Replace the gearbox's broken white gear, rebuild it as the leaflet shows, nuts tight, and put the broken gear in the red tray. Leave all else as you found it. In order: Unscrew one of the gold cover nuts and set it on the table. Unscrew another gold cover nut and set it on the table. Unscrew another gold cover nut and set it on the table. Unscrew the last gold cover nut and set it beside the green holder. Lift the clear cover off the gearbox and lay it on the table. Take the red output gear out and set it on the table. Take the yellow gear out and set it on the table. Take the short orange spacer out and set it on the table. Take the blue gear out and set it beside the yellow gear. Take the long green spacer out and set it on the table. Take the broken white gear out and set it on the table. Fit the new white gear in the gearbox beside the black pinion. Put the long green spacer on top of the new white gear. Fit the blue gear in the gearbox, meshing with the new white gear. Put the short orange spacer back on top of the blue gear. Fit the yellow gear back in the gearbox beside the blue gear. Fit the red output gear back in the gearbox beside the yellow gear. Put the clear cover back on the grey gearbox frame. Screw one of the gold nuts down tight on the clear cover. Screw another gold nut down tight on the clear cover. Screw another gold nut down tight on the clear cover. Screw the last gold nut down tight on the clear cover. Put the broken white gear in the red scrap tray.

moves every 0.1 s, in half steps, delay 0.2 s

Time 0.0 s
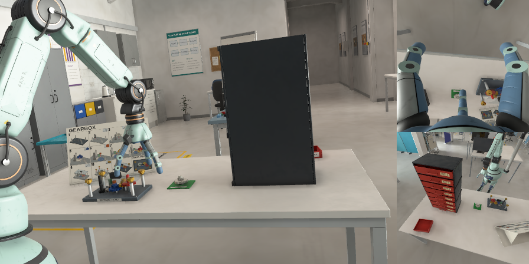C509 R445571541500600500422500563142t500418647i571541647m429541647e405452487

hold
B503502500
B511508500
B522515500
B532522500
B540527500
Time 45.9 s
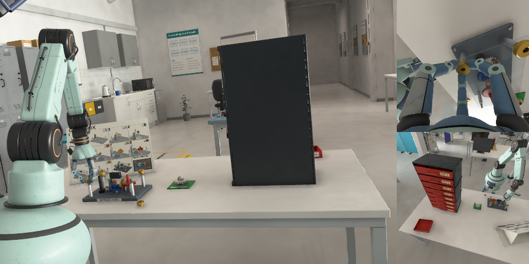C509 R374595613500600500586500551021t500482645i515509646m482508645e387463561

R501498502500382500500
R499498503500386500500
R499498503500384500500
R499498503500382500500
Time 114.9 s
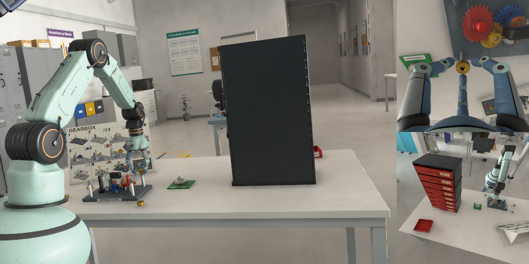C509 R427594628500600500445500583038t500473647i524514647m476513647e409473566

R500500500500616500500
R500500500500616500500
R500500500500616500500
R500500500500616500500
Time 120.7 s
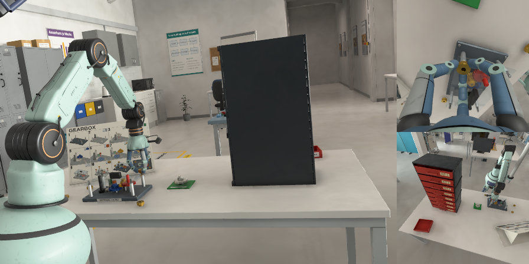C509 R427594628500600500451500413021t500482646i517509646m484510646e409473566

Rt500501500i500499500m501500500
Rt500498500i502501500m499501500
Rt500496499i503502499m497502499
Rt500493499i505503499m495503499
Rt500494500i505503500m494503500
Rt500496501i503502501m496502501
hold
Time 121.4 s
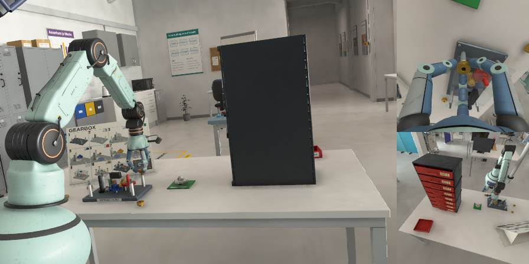C509 R427594628500600500451500413030t500477646i520511646m481511646e409473566

R500500500500526500500
R500500500500574500500
R500500500500606500500
R500500500499616498500
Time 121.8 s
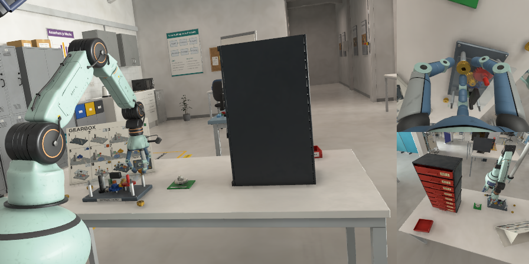C509 R427594628500600500444500417038t500473647i523513647m477514647e409473566

R500500500499616498500
R500502500500616500500
R500500500500618500500
R500500500500616500500
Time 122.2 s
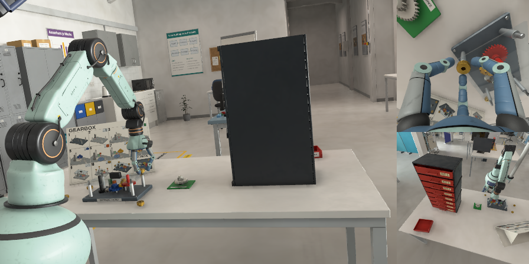C509 R427594628500600500401500487038t500473647i523513647m476514647e409473566

R498500501500616500500
R500500500500616500500
R500500500500616500500
R500500500500616500500
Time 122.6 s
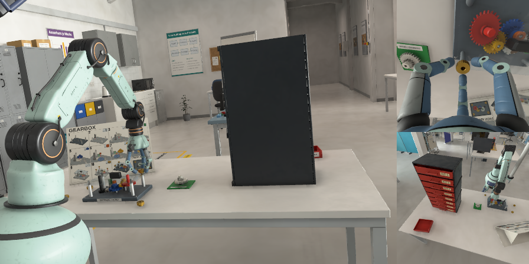C509 R427594628500600500436500577038t500473647i523513647m476514647e409473566

R500500500500616500500
R500500500500616500500
R500500500500616500500
R500500500500616500500
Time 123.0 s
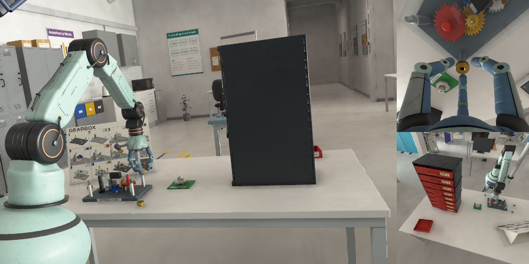C509 R427594628500600500508500600038t500473647i523513647m476514647e409473566

R500500500500616500500
R500500500500618500500
R500500500499616498500
R500500500499614498500
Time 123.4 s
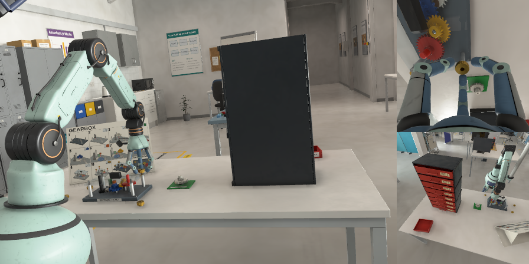C509 R427594628500600500583500556038t500473647i523513647m476514647e409473566

R500500500502616499500
R500500500502616499500
R500500500500616500500
R500500500500616500500
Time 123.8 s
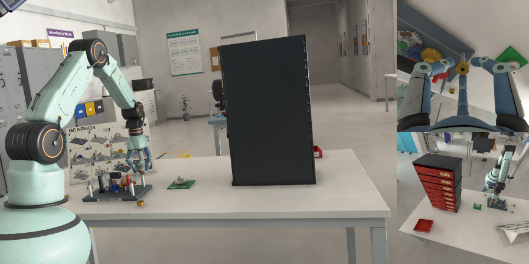C509 R427594629500600500596500471038t500473647i523513647m476514647e409473566

R500500500500616500500
R500500500500616500500
R500500500500590500500
R500500500500542500500
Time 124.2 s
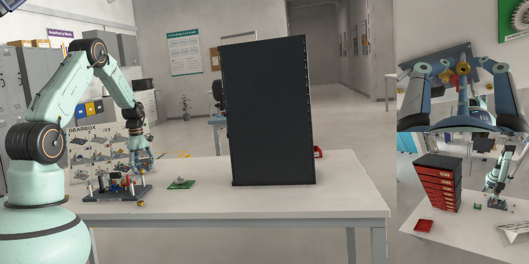C509 R427594628500600500527500404038t500473647i523513647m476514647e409473566

R500500500500510500500
hold
hold
Rt500505500i496498500m505497500
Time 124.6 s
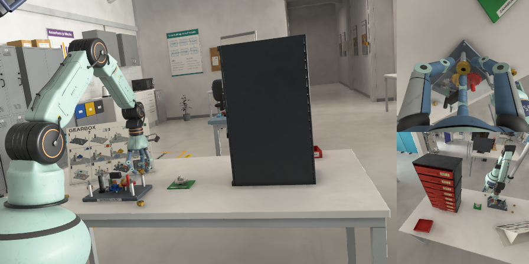C509 R427594628499600500497500400038t500473647i523513647m476514647e409473566

hold
Rt500505500i496498500m505497500
Rt500504500i496498500m504498500
Rt500503499i496498499m504498498
Rt500507497i491495496m510494495
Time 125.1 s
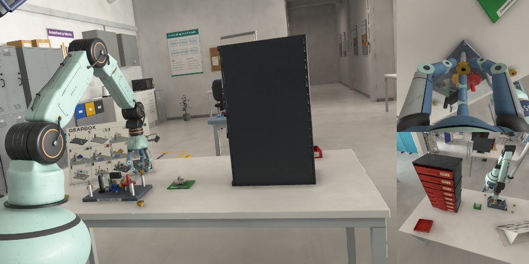C509 R427594629499600500497500400028t500478647i520511647m481511647e409473566

R500500500500474500500t500511495i485491492m516491492
R500500500500426500500t500511495i484491492m516491492
R500498500500394500500t500511495m517491491
R500498500500384500500t500512494i485491491m518491490
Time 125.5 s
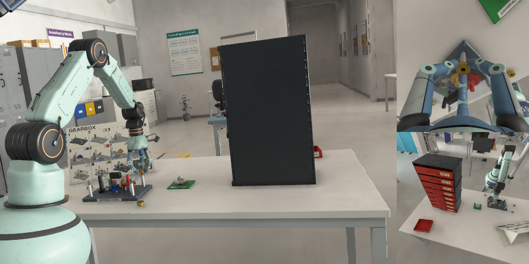C509 R427594628499600500506500400022t500482646i517510646m483509646e409473566

R500498500500382500500t500513494i484491491m519491490
R500498500500384500500
R500498500500384500500
R500498500500384500500
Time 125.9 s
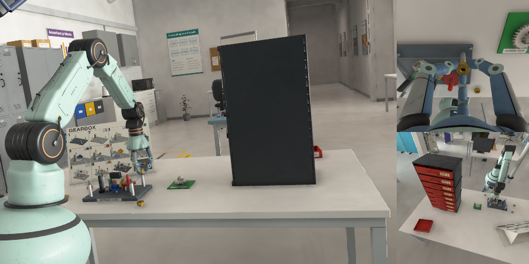C509 R427594628500600500578500438021t500482645i516509646m483509646e409473566

R502498499501384502500
R503498501501384502500
R501498502500382500500
R501498502500384500500
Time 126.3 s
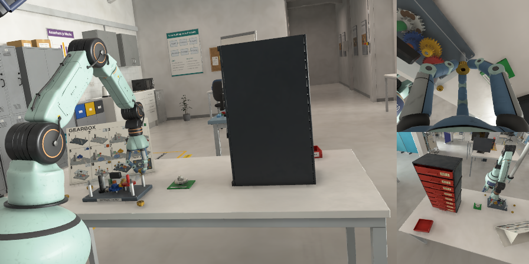C509 R427594628500600500595500532021t500482646i516509646m483509646e409473566

R501498502500384500500
R501498502500384500500
R501498502500382500500
R501498502500384500500
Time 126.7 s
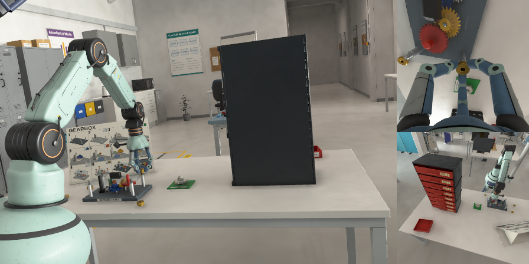C509 R427594628500600500545500589021t500482646i516508646m483508646e409473566

R501498502500382500500
R501498502500382500500
R501498502500384500500
R501498502500384500500
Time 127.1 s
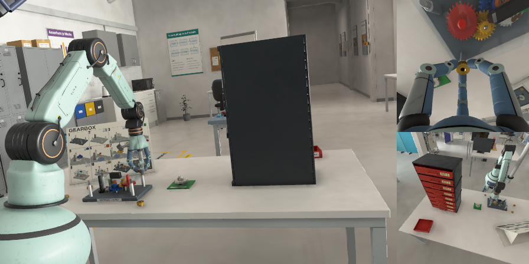C509 R427594628500600500458500591021t500482646i516508646m484508646e409473566

R499498503500382500500
R499498503500384500500
R501496502500384500500i484493492
R501496502500384500500
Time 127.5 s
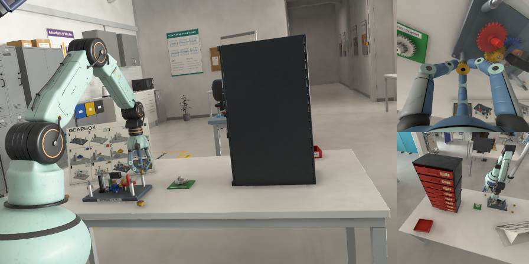C509 R427594628500600500401500513021t500482646i517508646m484509646e409473566

R498496501500384500500
R498496501498384501500
R500498500498410501500t500511495i484494492m516490491
R500500500500458500500
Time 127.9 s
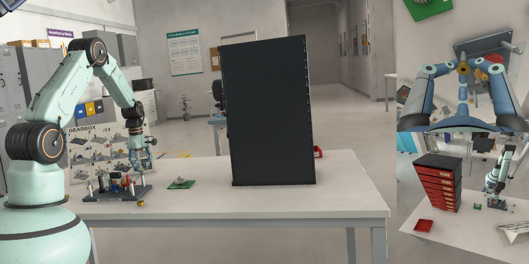C509 R427593628500600500420500440021t500483646i517509646m484509646e409473565

hold
hold
R500492500i486493492m516492491
R503486501500506500500
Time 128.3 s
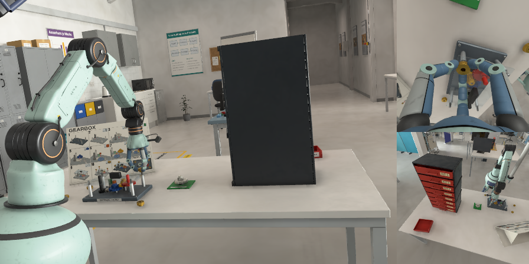C509 R427593628500600500451500413021t500483646i516509646m484509646e409473566

R513480511500536500500
R526480522500572500500t500511494i485493492m517491490
R535486529500590500500t500512494i484493492m518490490
R542494534500598500500
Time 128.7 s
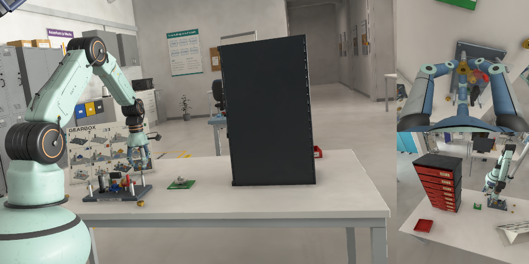C509 R428590630500600500441500419021t500483646i516509646m484509646e409472565

R543500535500602500500
R541508536502602499500
R538522531502600499500
R533534525500600500500
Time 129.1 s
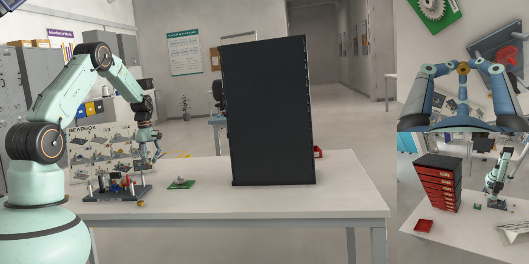C509 R437588637499600500402499480021t500483645i516509646m484509646e413478568

R524544521500600500500
R516550516501600497500
R512552509501600497500
R507554505502600499500
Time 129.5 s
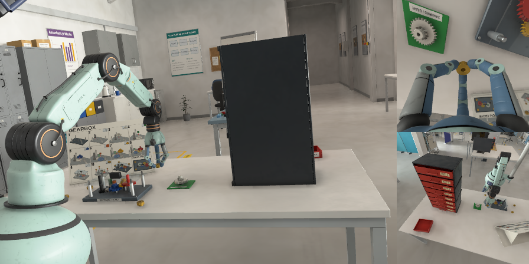C509 R444595643499600500416499554021t500483645i516509646m484509646e417487574

R504554502500598500500i483493491m519490489
R502550503500586500500
R501538502502552499500
R500524500502518499500
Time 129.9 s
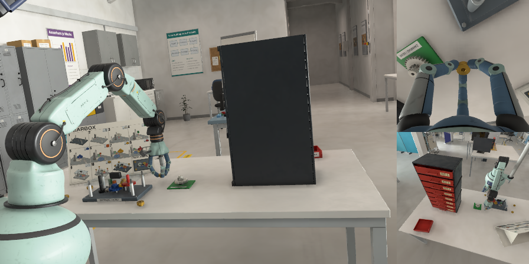C509 R446607644500600500476500597020t500483645i516509646m484509646e419496578

R499512498
R499504498500500500500
hold
hold
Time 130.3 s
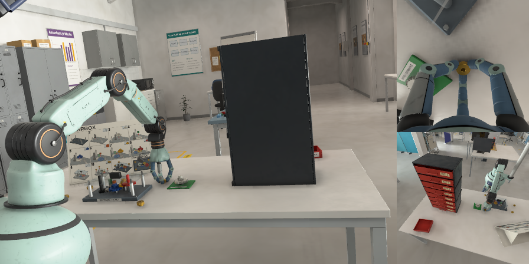C509 R446613644500600500500500600020t500483645i516509645m484509646e419499579

Rt500506497i492496496m510495495
Rt500499500i499500500m501500500
Rt500498500i502501500m498501500
Rt500496500i503502500m497502500
Rt500493500i506504500m494504500
Rt500492501i507504501m494504500
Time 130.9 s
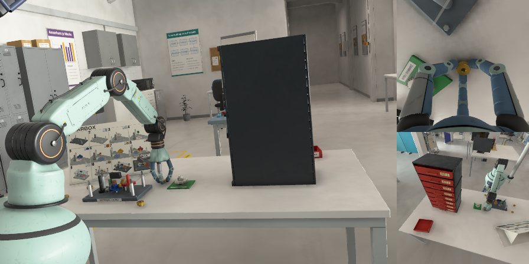C509 R446613644500600500500500600026t500480645i518511646m481511646e419499579

Ri504502501m496502500
hold
R501496502
R501486502
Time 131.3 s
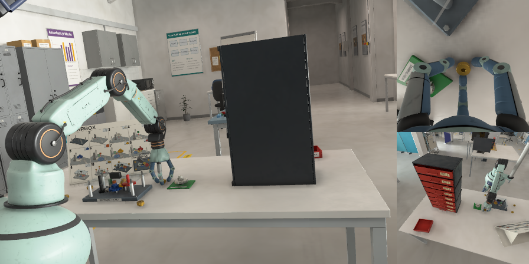C509 R446613644500600500500500600039t500473646i524514647m476514646e419499579

R499468498500502500500
R496450498500504500500
R490434494500508500500
R478418490500510500500
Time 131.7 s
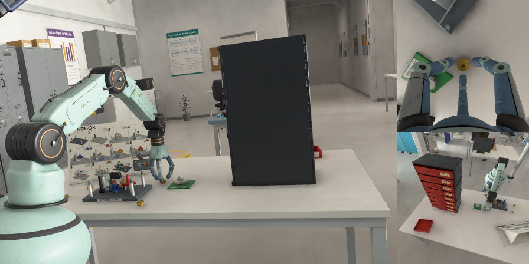C509 R446608644500600500501500600039t500472646i524514647m476514646e419497578

R461418481500510500500
R443430473498512501500
R427450465498512501500
R414468459498510501500
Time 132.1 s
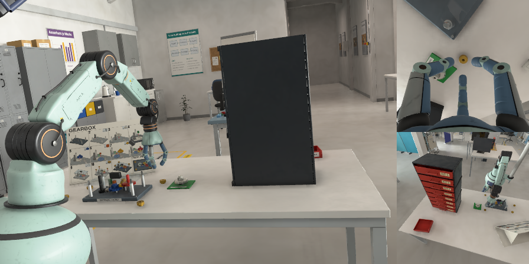C509 R437590640500600501510499600039t500472646i524514647m476514646e413480570

R408484456498510501500
R405494455500512500500
R412500458500512500500
R424502463498510501500
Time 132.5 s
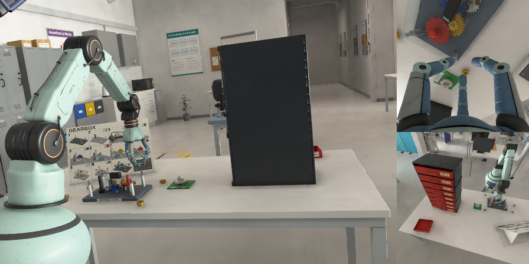C509 R418585630501600501518499598039t500472646i524514647m476514646e404468563

R439504470499508503500
R453506478
R468506484498502501500
R482504492498502501500
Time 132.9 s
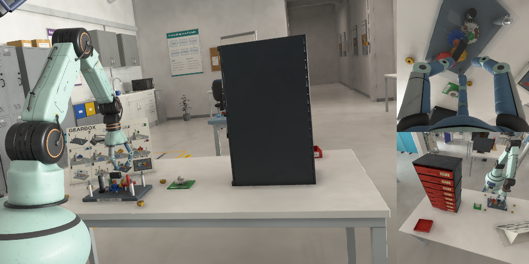C509 R405586624500600501524499597039t500472646i524514647m476514646e399464560

R492502498
R497502499
hold
hold
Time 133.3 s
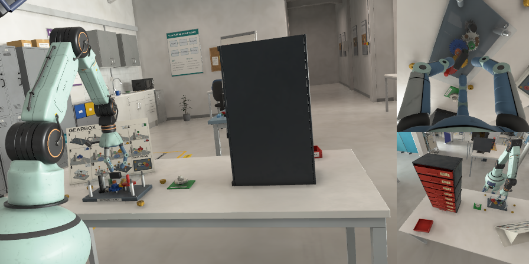C509 R401587622500600500525500597039t500472646i524514647m476514646e398463560

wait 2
R500512500t500498500i502501500m498501500
R500524500
R499532498t500498500
R499532498
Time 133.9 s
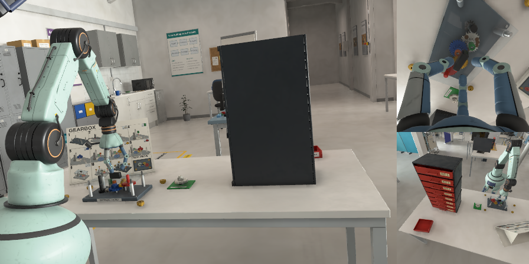C509 R401589622500600500525500597041t500471646i525514647m475514646e398464560

R500520500
R500510500
hold
hold
